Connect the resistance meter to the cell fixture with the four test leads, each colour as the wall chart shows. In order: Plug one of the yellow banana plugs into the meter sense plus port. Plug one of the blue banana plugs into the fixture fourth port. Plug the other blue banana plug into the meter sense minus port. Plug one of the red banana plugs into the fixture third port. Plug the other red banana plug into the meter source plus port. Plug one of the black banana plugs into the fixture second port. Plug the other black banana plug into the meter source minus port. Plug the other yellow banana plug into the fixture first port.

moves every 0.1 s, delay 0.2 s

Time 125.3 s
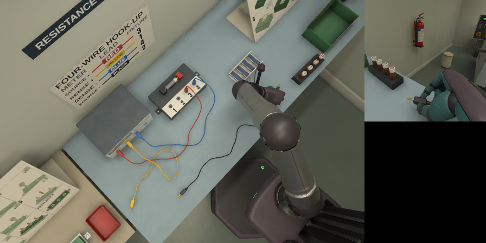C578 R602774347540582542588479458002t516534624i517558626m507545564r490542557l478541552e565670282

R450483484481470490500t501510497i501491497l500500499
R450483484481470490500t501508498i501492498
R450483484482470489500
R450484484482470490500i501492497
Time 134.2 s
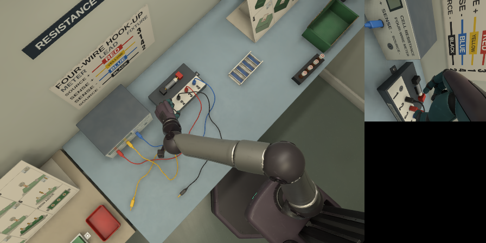C578 R491755317535583544420502560023t515520624i515574625m506543574r490540564l479539559e569657260

R522515433472504524500
R524521433473504524500
R523521441476503521500
R520519450479503518500
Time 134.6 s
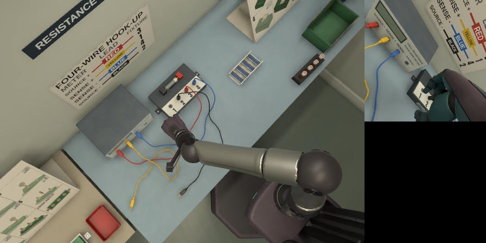C578 R496757295512598516422499563023t515520624i515574625m506543574r490540566l479539559e582650254

R517517458482502516500
R514515464485502513500
R511512472489501510500
R510510479492501506500
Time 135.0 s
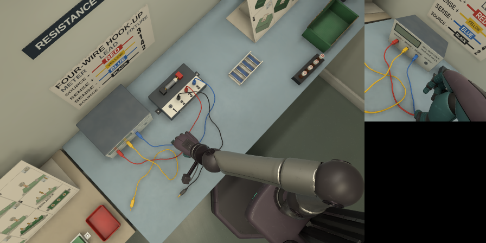C578 R501763278491599493424498565023t515520624i515574625m506543574r490540566l479539559e587648248

R508508485493501504500e501500503
R507507487494501504500e506501515
R506506489495501505500e508501521
R505505488495500505500
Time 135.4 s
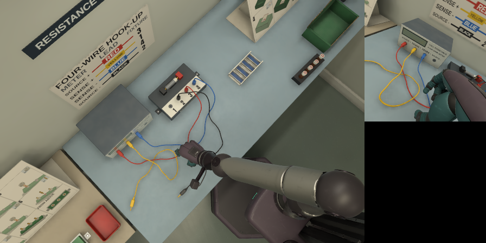C578 R503766271485597484425499566023t515520624i515574625m506543574r490540566l479539559e587648247

R505504488495500505500
R505504487495500505500
R505504488495501505500
R505504488495501505500e504503516
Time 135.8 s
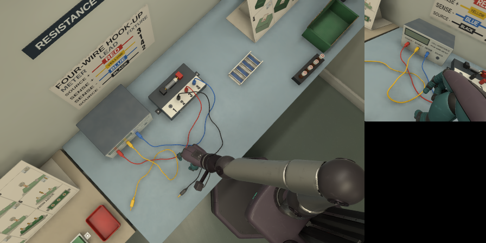C578 R505768267480596479426499567023t515520624i515574625m506543574r490540566l479539559e590649254

R506507484494501506500
R509516471490501510500
R511524460486501513500
R508528457485502514500
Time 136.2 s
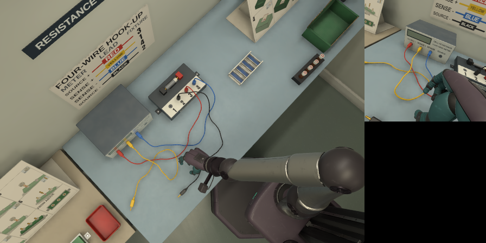C578 R506770262474593473426499568023t515520624i515574625m506543574r490540566l479539559e590650262

R505526461486501513500
R502521471490501510500
R501516480
R501509489497501503500
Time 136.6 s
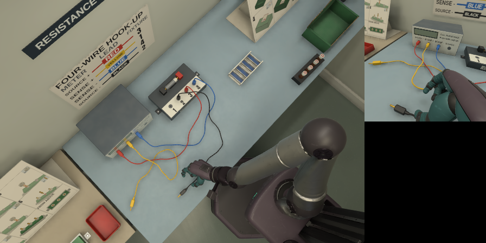C578 R508778249462583460427500569023t515520624i515573625m506543574r490540566l479539559e582664284

hold
hold
hold
hold
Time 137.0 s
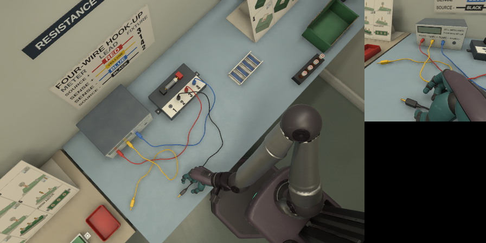C578 R508781245458580457428500569023t515520624i515573625m506543574r490540566l479539559e578668289

R499502498t500505500i500495500
R496504495500501500500
R493508491500502500500i500495500
R491511489500503500500t500502499i500497499
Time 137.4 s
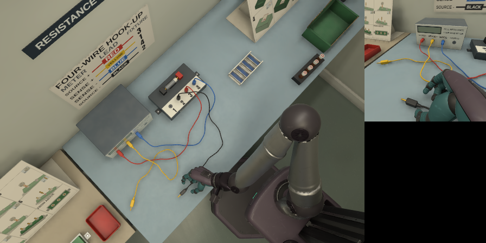C578 R507782244458580457428500570018t515524624i515570625m506543574r490540566l479539559e577669289

R492513490t501512497i502487497m500500498r500500498l500501499
R494512493500502500500t500504499i500495499m500501500r499500500l501500500
R496510495t501512497i502487496m500500498r500500498l501500498
R498507497t499494502i498505502m500500502r500500501l500500501
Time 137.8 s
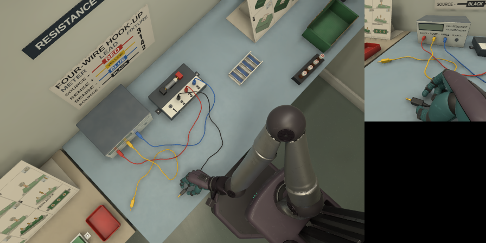C578 R504786241457580458430500572005t516532622i517561624m506543573r490540565l479539559e569674289

Rt499494502i498508502l500500501
Rt499493502i498509502
hold
Rt498495501i499505501
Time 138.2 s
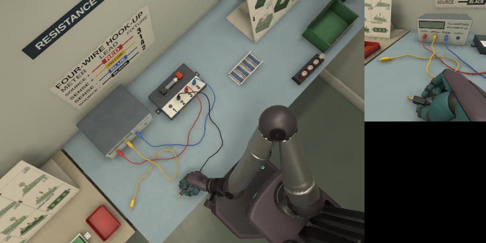C578 R504787241457580458430500572009t516529624i515564625m506543575r490540566l479539560e566676290

Rt498495501
Rt498495501i499505501
Rt499503501i500497501
Rt499504500i500496500
R502501499t499505500i500495500
R501501499t499507499i501492499
hold
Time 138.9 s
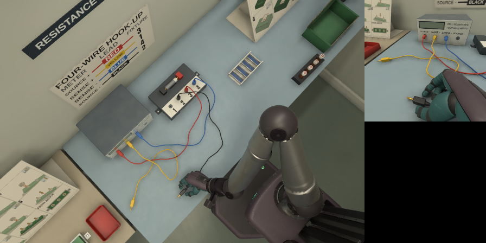C578 R504787241457580458431500572010t516529625i515565626m506543575r490540566l479539560e566676290

Rt499505500i501493500
Rt499503499i500497499m500500499
Rt499510496i501491496m500500497r500500498l500500498
Rt500516494i502485494r500500497l501500497
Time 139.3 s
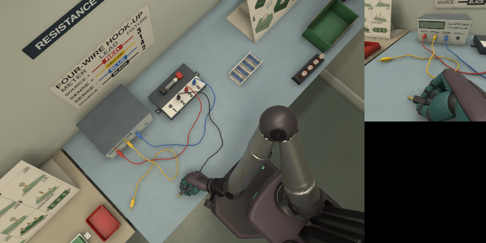C578 R504787241457580458431500572003t517533625i516559626m506543575r490540566l479539560e566676290

Rt501517494i503484494m500500497r500500497
Rm500500497r500500497l501501497
Rm500500497r500500497
Rm500500497r500500497l500500498
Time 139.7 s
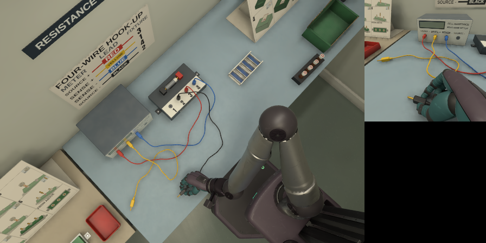C578 R504787241457580458431500572001t517534624i516558625m506544571r490540563l479539557e566676290

Rm500500497r500500497l500500498
R501499500
R501496500500501501500m500500497r500501497l500501498
R501491501500502501500t500514496i501487495m500500497l500501498
R499483504500504500500t500508497i501492497m500500497
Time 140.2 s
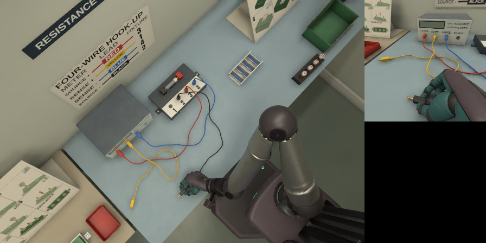C578 R504787241457580458431500572001t517534624i517558625m506544567r490540559l479540553e566676290

R497477509500507500500t500507498i500494498m500501498r499501499l500501499
R494475516500513500500r499502499
R490476524500519500500e513476477
R486478531500525500500i501493498
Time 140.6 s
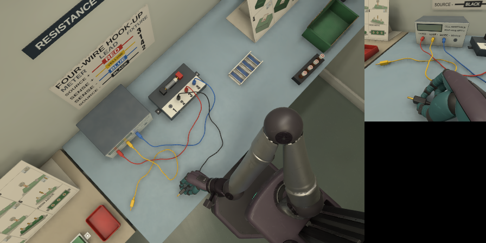C578 R503783242455580460433500575002t516534624i516559625m506544564r490541557l478541552e569671286

R483480537500529500500
R482481540500532500500
R481483541500534500500t501509498i502491497
R480485542500535500500t501510497i502489496
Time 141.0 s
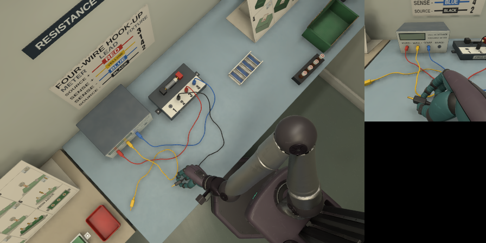C578 R497775253446580474458500591002t516534624i516559625m507545563r490543556l478541551e572663277

R480488542500535499500t501512496i502487495
R480493543500535499500t501514495i502486495
R479498543500535499500t501516495i502485495e472520506
R479503543500535499500t501514495i502487495
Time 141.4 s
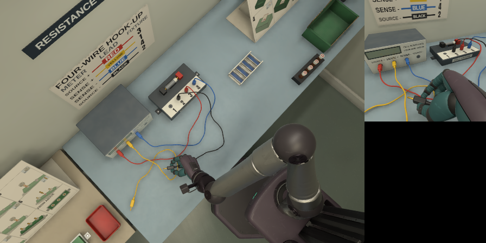C578 R490771268440580496495501600002t516534624i516558625m507545563r490543556l478541551e568663274

R479506544501535499500t501512497i502488496
R479508543501534500500t501509497i502489496m500500499
R478509542501532500500t501506498i501493498
R478511539500529500500
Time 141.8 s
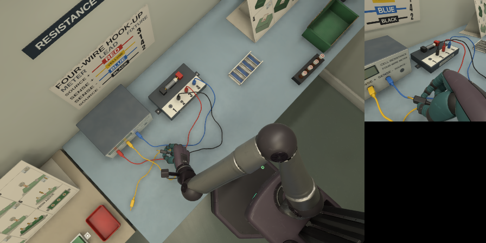C578 R482772283444581519533500594002t516535624i516558625m507545563r490543556l478541551e557672276

R479511536500525500500t501507498m500500501
R481512530500519500500
R483512525500514500500
R486510518500509500500
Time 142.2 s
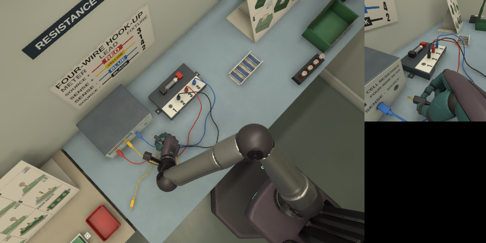C578 R475775296453581536561500579003t516534624i516559625m507545563r490543556l478541551e547682278

R490508512500506500500
R494504506
hold
R501499502
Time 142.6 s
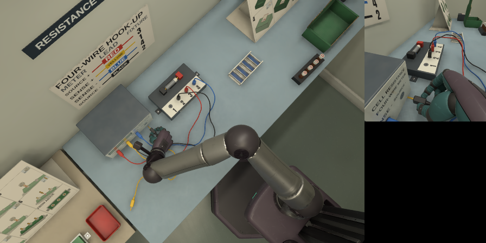C578 R470779301458581540569500572003t516534624i516559625m507545563r490543556l478541551e543688278

hold
hold
hold
R499499502
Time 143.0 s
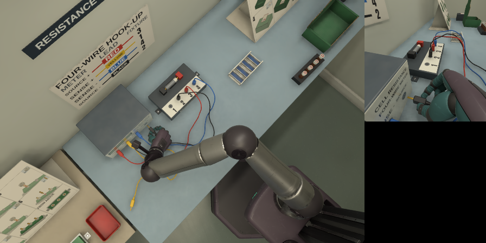C578 R470779302458581541570500571003t516534624i516559625m507545563r490543556l478541551e543689278

R497498504501500501500
R496499505
R497499505
R497499504
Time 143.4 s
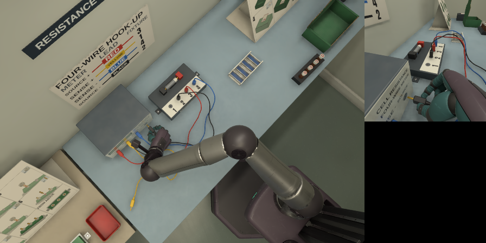C578 R469779303458580542570500571003t516534624i516559625m507545563r490543556l478541551e542689278

R498499504
hold
hold
R500499501
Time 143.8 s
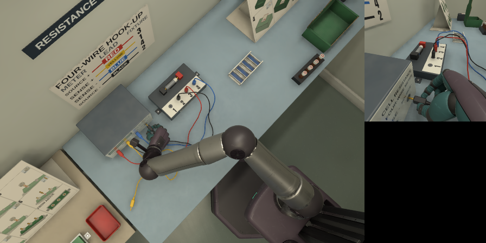C578 R467779304458580542570500571003t516534624i516559625m507545563r490543556l478541551e542690278

hold
Rt502509498i501491497
Rt502510497i502489496
R499499501t503517494i503482493
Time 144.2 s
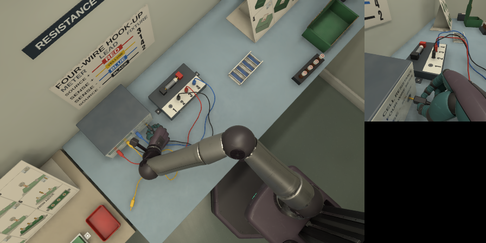C578 R467779304458580542570500571002t516534624i516559625m507545563r490543556l478541551e542690278

R496499504t504526489i505474488
R493499505t505530486i506471485
R492500507i506470485
R492500506
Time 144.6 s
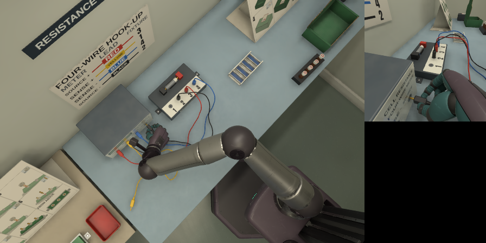C578 R466779305458580542570500571001t516536624i516558625m507545563r490543556l478541551e541691278

R492500506m500500499
R492500507t505528487
R492500507
R494501505
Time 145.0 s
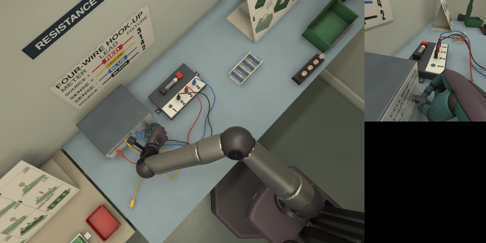C578 R465779306458580542570500571000t515536623i516559625m507545563r490543556l478541551e541692278

R493501505t504528487
hold
hold
R494501505
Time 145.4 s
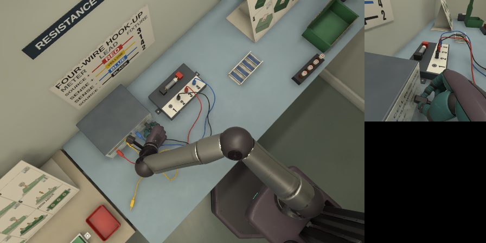C578 R464779306458581542571500571000t514537623i516559625m507545562r490543556l478541551e540693278

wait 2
R497500503
R500499501
R502499499
R503499498
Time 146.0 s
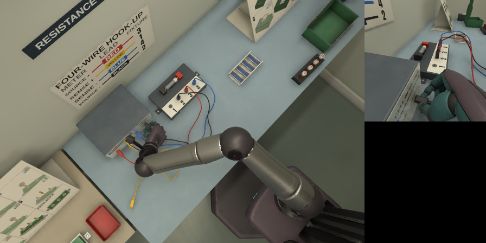C578 R464779306458581542571500571000t514537623i516559626m507545562r490543556l478541551e540692278

R503499498500499500500
hold
R502499498
Rt502522491i505476489r500501499
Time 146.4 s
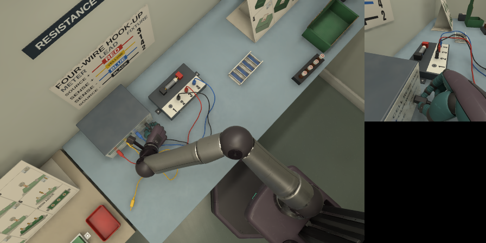C578 R465779306458581542570500571000t515537623i516559626m507545562r490543556l478541551e541692278

Rt501514495i503484494l500501499
hold
R501499499t500507498i501491497
R501499500t500501500i499500500l500499501
R501498500t500498500i499502500r500499501
R502496499t500497500i500503500
R504492497t500490500i500509499m500500502r500499502l501499502
R506487495t500487500i500514499m500499507r500497503l501499504
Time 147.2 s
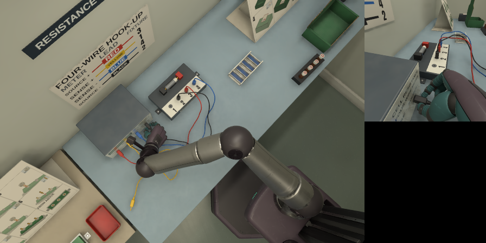C578 R465779306458581542570500572005t515534624i515562626m507545562r490543556l478541551e541691278

R508482492500498501500i500510499m500499505r500498506l501499503
R509479489500496501500t500494500i500504500m500500506r500499504l501498503
R507479485500491501500m500500506r500500503l501498503
R504480479500485501500r500500502
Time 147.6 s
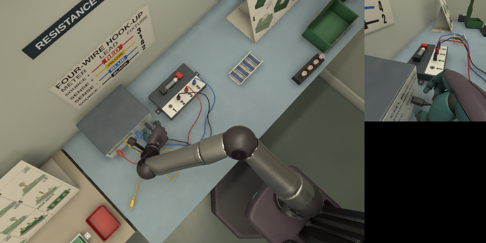C578 R466774304456580541568500573022t515521624i515574625m507544569r490540562l478540555e544687278

R500484474500478501500i500499500r500500502l500500502
R497487470500472501500r500500502
R495490467500468502500r500500502l500500501
R493491465500465502500r500500502l500500501e524480503
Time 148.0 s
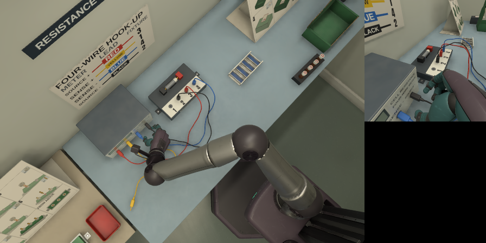C578 R466769296448580531552501586023t515520624i515573625m507544574r490540564l479539558e550679277

R492492464500464502500l500500501
R491492464500463502500
R491493464499463502500
R491495464499462502500
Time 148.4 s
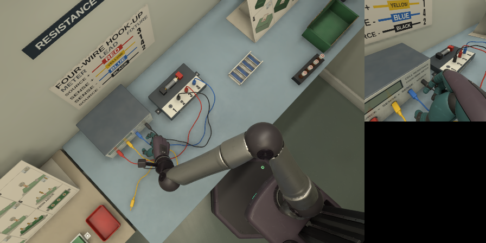C578 R463766284439579508515501599023t515520624i515573625m507544574r490540566l478539559e557673278

R491498464499462502500
R490501465499463503500
R489504464499463503500
R489507465499463503500e506513522
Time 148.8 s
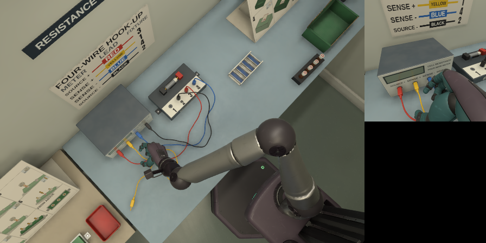C578 R460765271439577482473502596023t515520624i515573625m507544574r490540566l478539559e563670280

R489510465499462502500e503518525
R489511466499462502500e500523527
R488511465498463502500
R488511465498463502500
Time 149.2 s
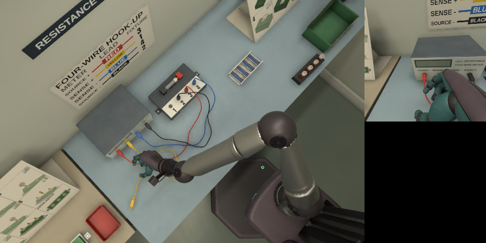C578 R456768258451576457436502577023t515520624i515573625m507544574r490540566l478539559e564675287

R488513466498464502500
R488516467499466503500
R489520469499470502500
R490523471499475502500
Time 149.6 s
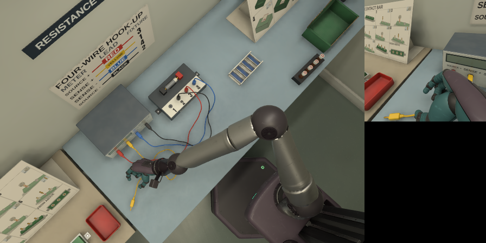C578 R454772247468574441413502550023t515520624i515573625m507544574r490540566l478539559e562680291

R492523475499480501500
R495520481499486501500
R497514488499492501500
hold
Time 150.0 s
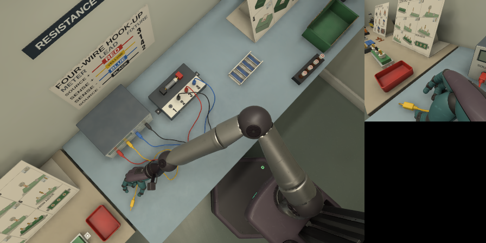C578 R451780237486573434402501522023t515520624i515573625m507544574r490540566l478539559e553693294

hold
hold
hold
R501500497t500504500i500496500
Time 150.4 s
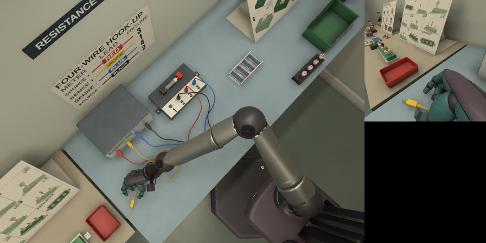C578 R450782235487573433402500519023t515520624i515573625m507544574r490540566l478539559e552695294

R500502493501501500500
R500506487501502500500i500496500
R499509484t500503500i500496500
R500511486500502500500
R500511489500502500500
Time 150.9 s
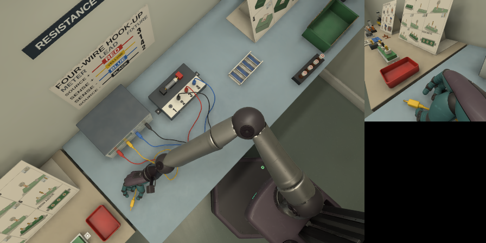C578 R450783233487573434402500520017t515524624i515569625m507544574r490540566l478539559e550696293

R501509493t501512498i501488497m500500498r500501498l501501499
R501507496t500503499i500496499m499500500r500501500l501500500
R501504498t501511497i502488497m500500498r500500498l501501498
Rt499495502i499507502m500500502r500500501l500500501
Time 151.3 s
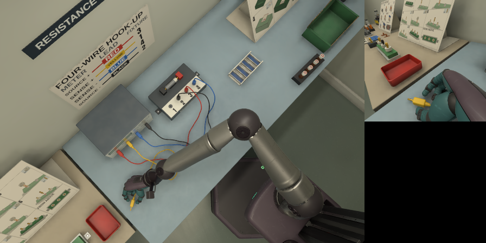C578 R450787230485574434402500522006t516531623i516561624m507544573r490541565l479539559e548700294

Rt499494502
Rt499493502i498509502
Rt499494501
hold
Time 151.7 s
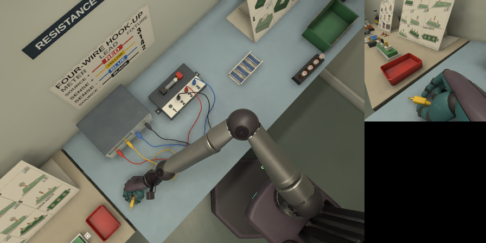C578 R450787229485573434402500522009t516530624i516565625m506544574r490541566l479539559e548700294

Rt499505500i500496500
R501499500i500495500
Rt499506500i500495500
Rt499505500i500494500
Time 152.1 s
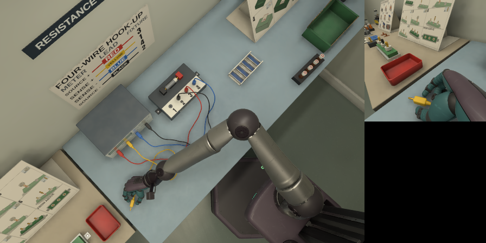C578 R449787229485573434402500522011t516528625i515565626m506544574r490541566l479539560e548700294

Rt499505500i501494500
Rt499506500i501494500
Rt500505498i501495498m500500499
Rt500512496i502489496m500500497r500500498l500500498
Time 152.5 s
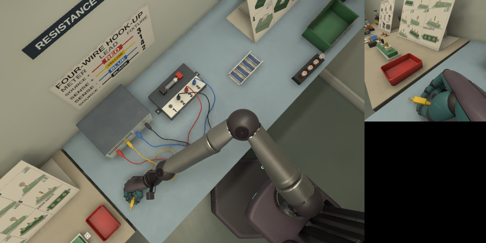C578 R449787229485574434402500522003t516533625i516559626m506544574r490541566l479539560e548700294

Rt501516494i503485494r500500497l501500497
Rt500510497i501490497m500500497r500500497
Rt500507497i501492497m500500497r500500497l501501497
Rt500507498m500500497r500500497
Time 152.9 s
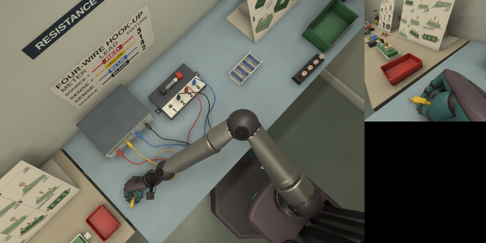C578 R449787229485574434402500522002t516534625i517558626m506544572r490541564l479539558e548700294

Ri501492497m500500497r500500497l500500498
Rt500508498m500500497r500500497l500500498
R502498500
R502494501m500500497r500501498l500501498
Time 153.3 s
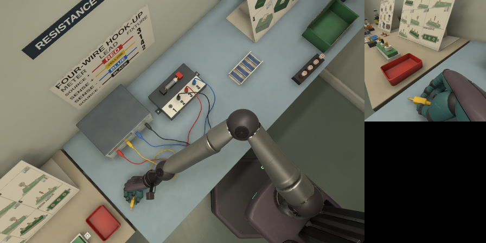C578 R449787229485574434402500522002t516534624i516558625m507544568r490541560l479540554e548700294

R504489502501500500500
R507480507504501499500
R512474513506501498500m500501499r499501499l500501499
R521469524511502496500
